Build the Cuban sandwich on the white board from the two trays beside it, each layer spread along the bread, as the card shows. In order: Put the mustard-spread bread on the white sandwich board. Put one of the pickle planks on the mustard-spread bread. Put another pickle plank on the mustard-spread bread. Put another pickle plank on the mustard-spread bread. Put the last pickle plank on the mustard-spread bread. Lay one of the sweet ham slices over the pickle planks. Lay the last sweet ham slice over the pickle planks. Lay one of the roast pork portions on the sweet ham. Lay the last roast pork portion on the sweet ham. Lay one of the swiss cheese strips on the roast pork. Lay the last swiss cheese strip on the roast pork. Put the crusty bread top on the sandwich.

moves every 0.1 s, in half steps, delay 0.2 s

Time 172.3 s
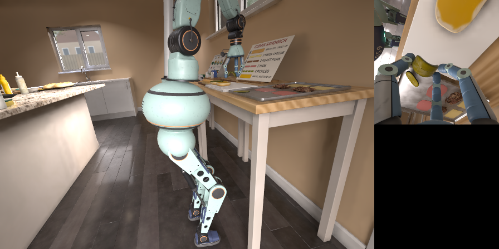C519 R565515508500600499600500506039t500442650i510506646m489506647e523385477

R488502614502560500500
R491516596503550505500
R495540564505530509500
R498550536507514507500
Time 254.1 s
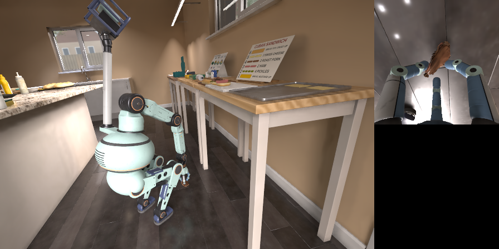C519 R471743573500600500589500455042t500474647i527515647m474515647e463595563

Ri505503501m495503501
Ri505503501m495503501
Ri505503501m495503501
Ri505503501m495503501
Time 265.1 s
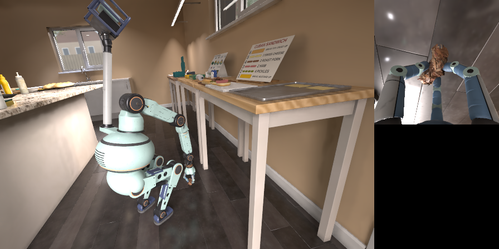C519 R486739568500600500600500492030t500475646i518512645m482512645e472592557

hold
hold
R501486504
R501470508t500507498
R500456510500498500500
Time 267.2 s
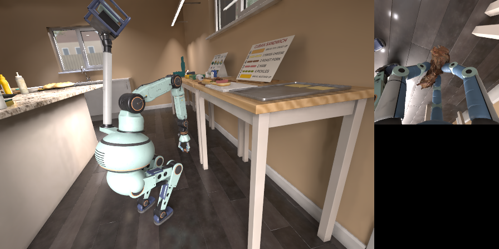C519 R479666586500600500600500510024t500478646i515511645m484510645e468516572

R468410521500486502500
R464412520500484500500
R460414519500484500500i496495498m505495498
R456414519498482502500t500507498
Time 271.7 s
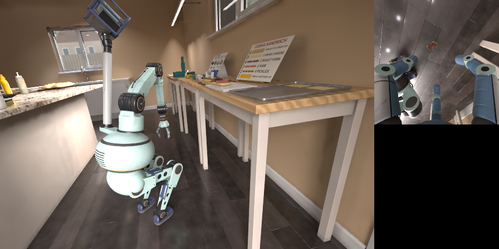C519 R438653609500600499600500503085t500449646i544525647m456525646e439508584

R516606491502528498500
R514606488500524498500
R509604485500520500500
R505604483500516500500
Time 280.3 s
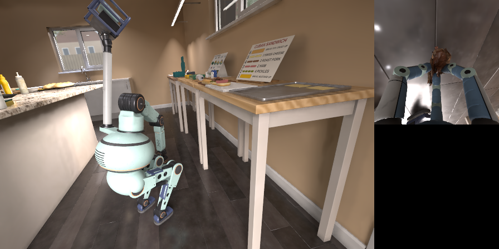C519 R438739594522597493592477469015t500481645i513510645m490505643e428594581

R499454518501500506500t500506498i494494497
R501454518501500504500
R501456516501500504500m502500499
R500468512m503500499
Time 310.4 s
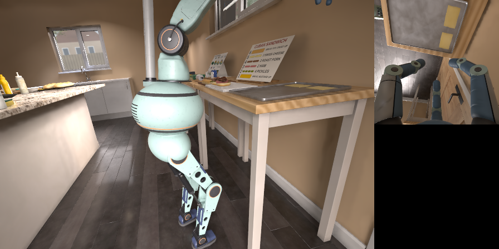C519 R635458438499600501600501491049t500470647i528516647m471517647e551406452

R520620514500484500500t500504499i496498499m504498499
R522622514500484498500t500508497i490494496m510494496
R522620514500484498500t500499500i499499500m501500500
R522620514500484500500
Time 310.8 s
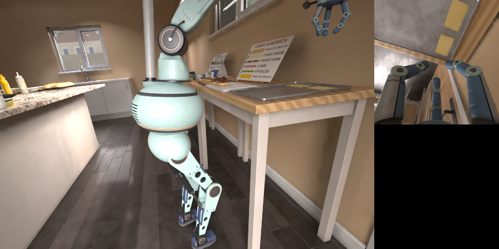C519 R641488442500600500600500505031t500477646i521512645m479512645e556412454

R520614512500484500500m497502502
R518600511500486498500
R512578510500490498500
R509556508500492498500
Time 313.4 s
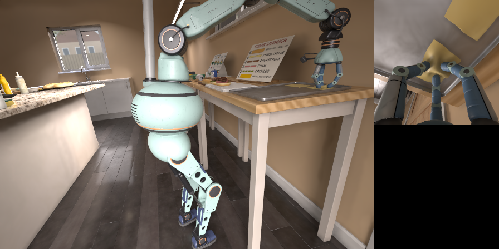C519 R648532445500600500598500521024t500477646i514508646m482510646e571433454

Rt500513495
hold
Rt500508497
hold
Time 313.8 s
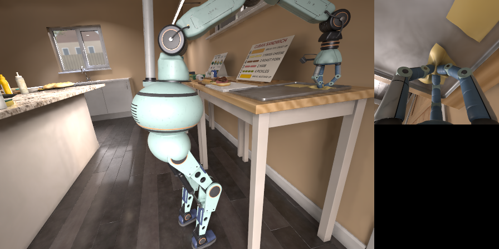C519 R648533445499600500598501521006t500487643i508504642m491504642e571433454

R502506502
R502490502
R502466502t500508497m510495495
R497432506t500508496i490495494
R490408510t500509496m511495494
R477402528
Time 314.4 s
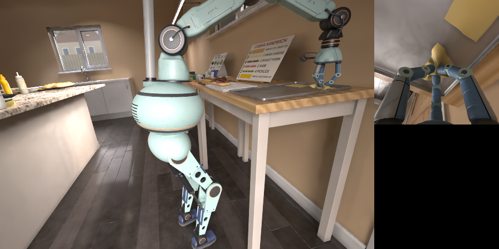C519 R648525446500600500598500521005t500488644i508504643m491504643e569429454

R461410548
R441444569i489494494m511494494
R426480585
R421494594
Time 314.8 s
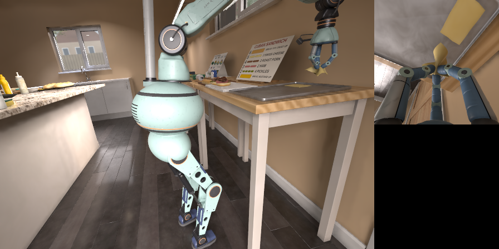C519 R639507455500600500598500521005t500489644i508505643m491505643e559414460

R421498594500502500500t500509496
R419500593m512494494
R419500591
R421500592502500502500t500510495i488493493m512494493
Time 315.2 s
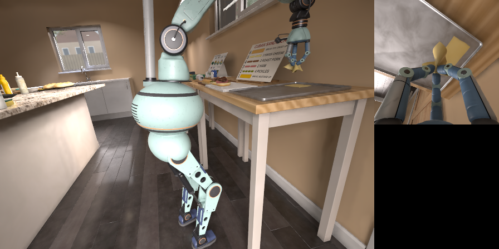C519 R622507476501600499598499520005t500488645i508505643m491505643e546402469

R421500594
R421500594
R421498594
R421498594502502502500
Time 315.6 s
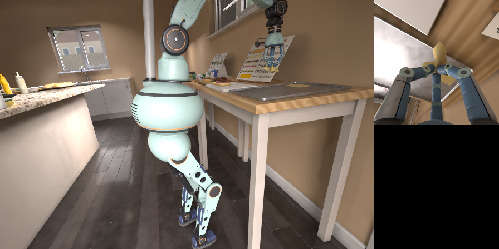C519 R605507496501600500598499520005t500488645i508504644m491504644e536396476

R421500592
R421500592
R421500594
R421500592
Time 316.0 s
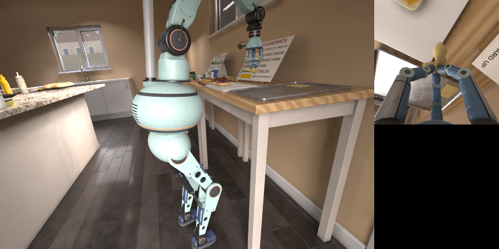C519 R587507517500600500598500519005t500488645i508504644m491504644e527393482

R421502592
R421500592
R421500594
R421500594500502500500
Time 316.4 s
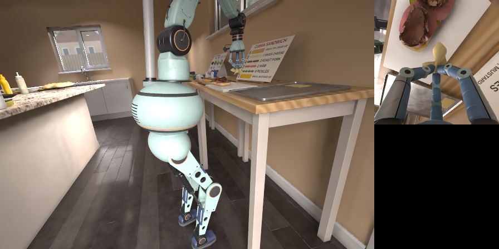C519 R572507534500600500598500519005t500488645i508504644m491504644e521392488

R424506588
R444526565
R466546541502500502500
R485546518
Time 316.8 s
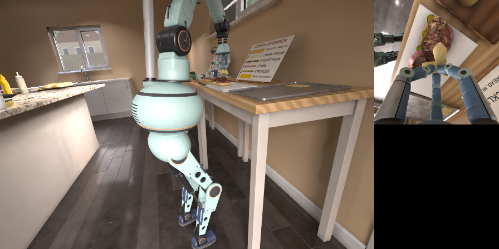C519 R555508554501600499598499518005t500488645i508504644m491504644e518394497

R495536505
R500520500
R500506498502500500500
hold
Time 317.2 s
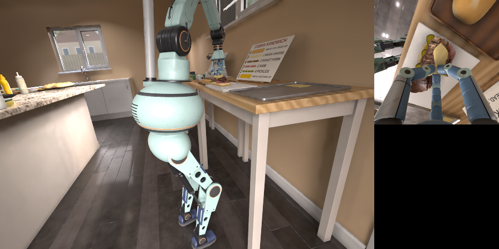C519 R552517558500600499598500518005t500488645i508504644m491504644e520397502

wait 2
Rt500508496i490495494m510495494
Rt500497499i501501499m499501499
Rt500485501i514508502m487508502
Rt500482502i518511503m483511503
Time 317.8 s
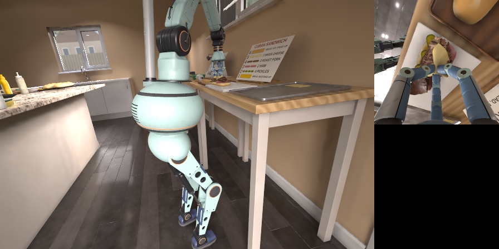C519 R552517557500600500598500518006t500487645i509505644m490505644e520397501

Rt500484502i517510503m484510503
Rt500493501i509505502m491505502
Rt500498500m497502500
hold
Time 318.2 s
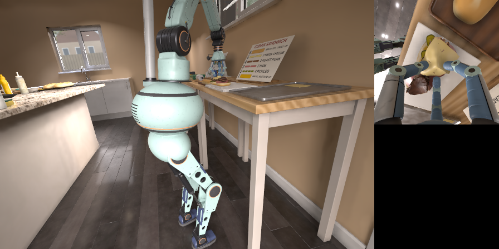C519 R552517557500600500598500518046t500468647i526515647m473515647e520397501

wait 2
Ri500500499
R500492502t500505500i495497499m504498500
R500480502
R507464493i496498500m504498500
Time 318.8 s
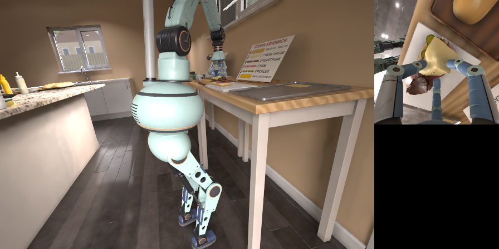C519 R552516558500600500598500518045t500470647i526515646m474515646e519397501

R518452481t500505498i494497498m506496498
R542456459t500501500i499500500m500499500
R569478431m499500501
R588496412i502501501
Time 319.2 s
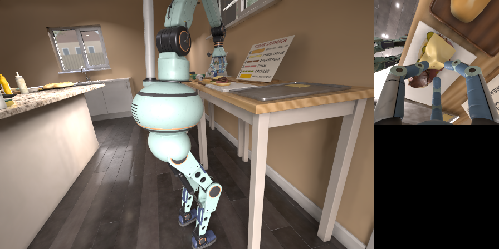C519 R557507553500600500598500518032t500476646i520512645m479512645e518393495

R596500405498498500500
R594500405
R596500403
R596500403
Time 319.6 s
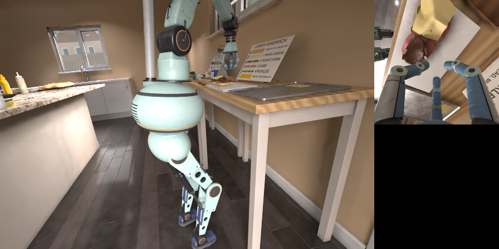C519 R574507536500600500598500519036t500474646i522513646m477513647e524393487

R596502405
R595502407
R598500405498498498500
R599502410
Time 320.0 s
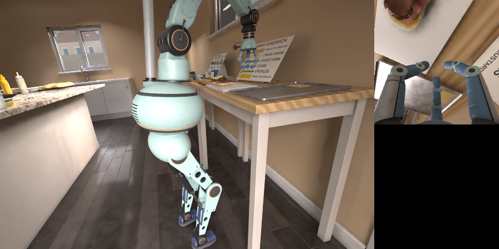C519 R597507512499600500598501519036t500474646i522513646m477513647e533396481

R602502414
R607502421
R615506425
R605524433500498498500
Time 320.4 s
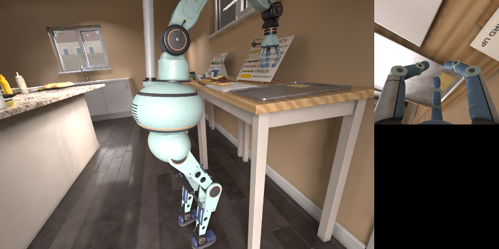C519 R616507495500600500598500520036t500474646i522513646m477513647e546403475

R585550442
R565562452
R542558469
R521540483
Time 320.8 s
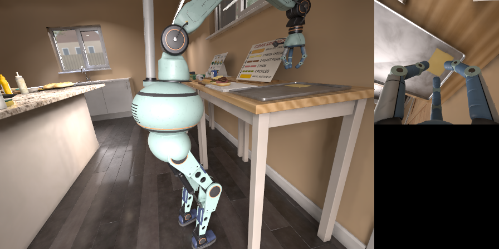C519 R637514481499600501598500521036t500474646i522513646m477513647e560417470

R507518493
hold
hold
hold
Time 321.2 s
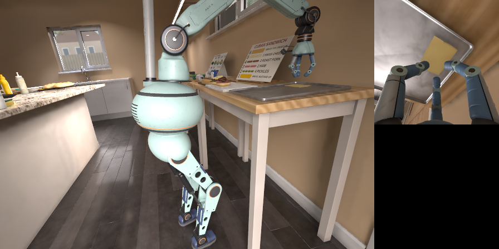C519 R641521477500600500598500521036t500474646i522513646m477513647e563421470

hold
R500520502
R500540502
R500550502
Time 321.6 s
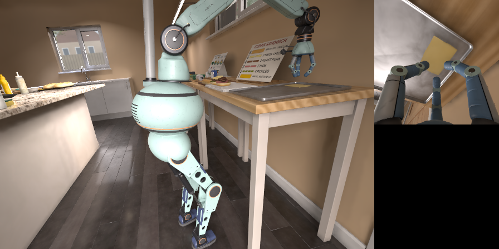C519 R641523478500600500598500521036t500474646i522513646m477513647e564422470

R500548502
R500540502
R500526500
R498516500
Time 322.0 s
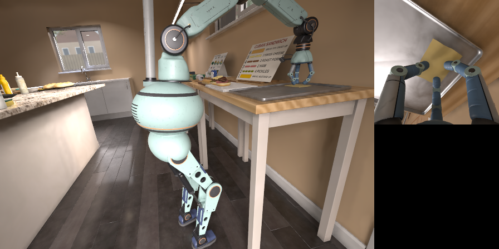C519 R641532478500600500598500521036t500474646i522513646m477512646e567427470

hold
R500516500500500502500
Rt500499501
Rm501500501
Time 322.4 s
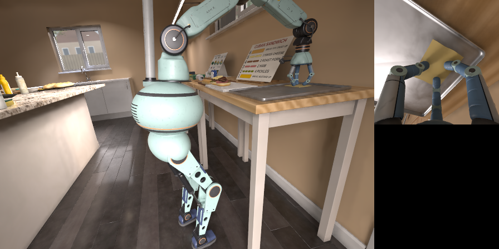C519 R641532478500600500598500521036t500474646i522513646m477513646e567427470

Rt500505501i496498501m505498501
Rt500511500i491495500m510495500
Rt500499500i490494500m500501500
Rt500497499m499501499
Rt500507497i493496496m509495496
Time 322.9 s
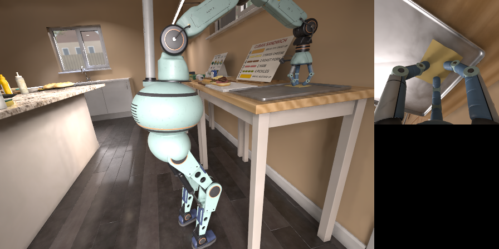C519 R641532478500600500598500521030t500478647i519511647m479512647e567427470

Rt500514496i488493493m517491494
Rt500518494i485491491m520489491
hold
hold
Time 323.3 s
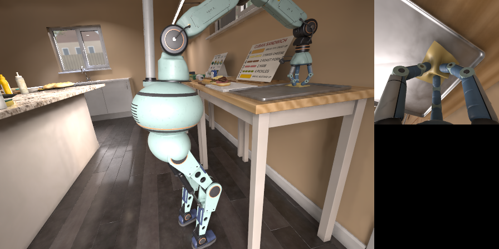C519 R641532478500600500598500521011t500484644i509505643m488507643e567427470

Rt500508497
hold
R502506500
R504490501m510495495
R502468500
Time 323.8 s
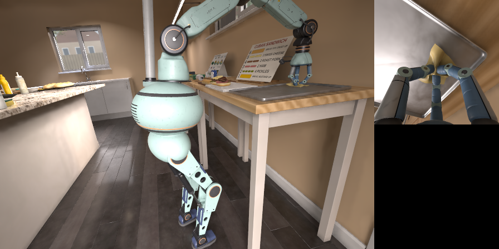C519 R641532478500600500598500521006t500488643i508504642m490505642e567427470

R495438503t500508496i491495495
R488414508
R473404518t500508496
R456408529m510494495
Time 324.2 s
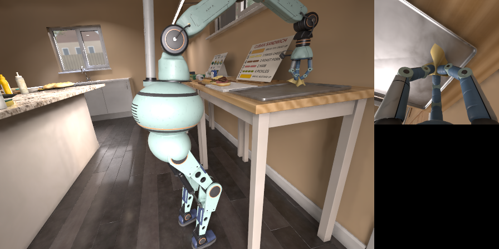C519 R640520479500600500598500521005t500488644i508504642m490505643e563420470

R431438547500502500500
R410474559
R403492564t500509496i490495495m511495494
R403498564
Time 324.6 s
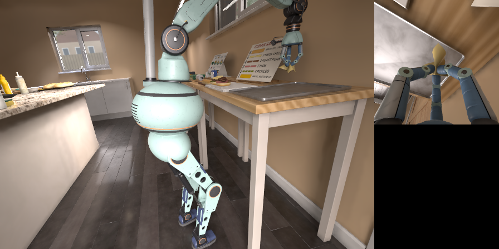C519 R626507488501600500598499520005t500488644i508504642m491505643e549406474

R400500564m511494494
R400500564500502502500t500509496
R401500566t500510496i489494494
R401500566t500510495m512494493
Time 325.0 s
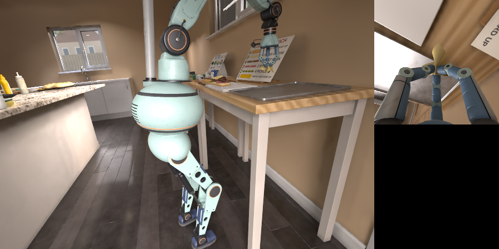C519 R601507504501600499598499519005t500488644i508504643m491505643e536397478

R402500564t500510495m512493493
R402500564
R403500564
R403500564502502502500
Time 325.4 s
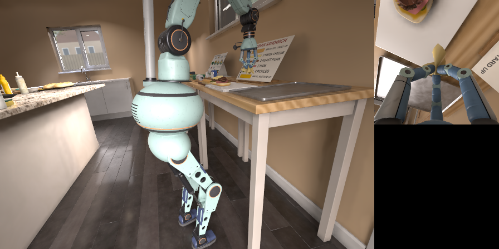C519 R583507517501600499598499519005t500489645i508505643m491505644e524391481

R403500564m513493493
R408506559i488493493
R434526543t500511495
R461546526
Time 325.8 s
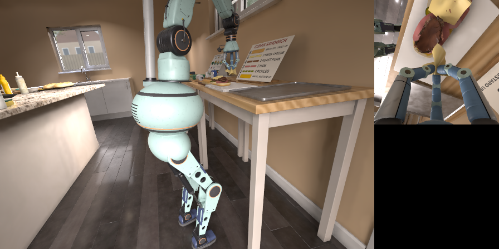C519 R560508532501600500598499518005t500489645i508504644m491505644e516388484

R484546511m513493492
R495534503
R498518500t500511494i487493492
hold
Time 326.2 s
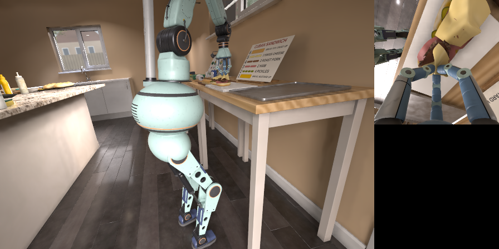C519 R556517534500600500598500518005t500489645i508505644m491505644e518391488

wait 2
Rt500509495i490494494m511494493
Rt500497499i501501499m500500499
Rt500485501i514508502m487508502
Rt500481502i519511503m483510503
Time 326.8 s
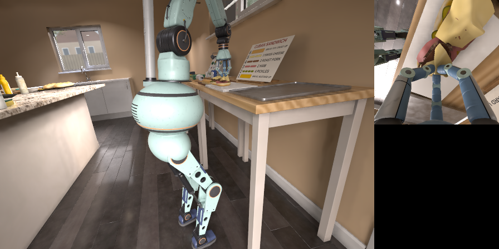C519 R556517534500600500598500518008t500486645i509505644m489506644e519391489

Rt500484502i517510503m484510502
Rt500493500i509505501m492505500
Ri503502500m497502500
hold
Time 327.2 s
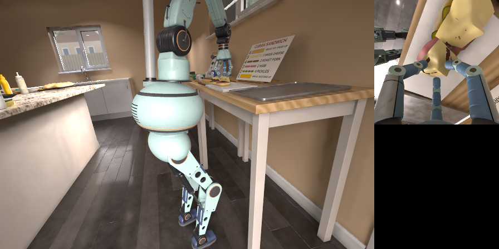C519 R556517534500600500598500518046t500469647i527515647m473516646e519391489

hold
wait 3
R500492500
R500480500
R500464502
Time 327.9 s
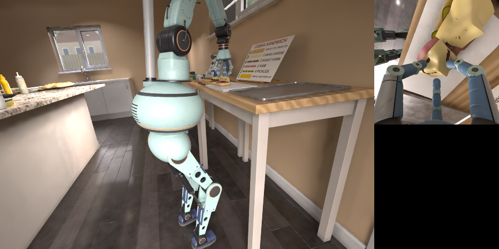C519 R556516534500600500598500518047t500469646i527516646m473516647e518391488

R500454500
R500454500
R500460500
R502478500
